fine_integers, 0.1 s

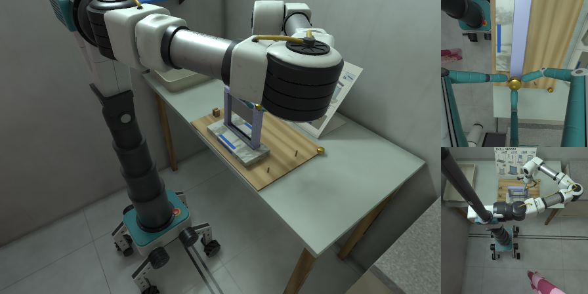R 367 -297 1038, 1 -1 -100, 88 -48 1, 31, tips 0 -22 168, 19 11 168, -19 10 168. Base. Camera -144 -768 1530, 43 58 -69, 79 -61 -2
36676,-29657,103812,26928,16015,60,3104,0,-2205,16786,1864,1136,16782,-1923,1041,16772,0,0,0

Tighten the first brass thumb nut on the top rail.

36561,-29748,103789,20405,23885,-2,2736,0,-1905,16786,1664,936,16782,-1623,941,16772,-1,8,0
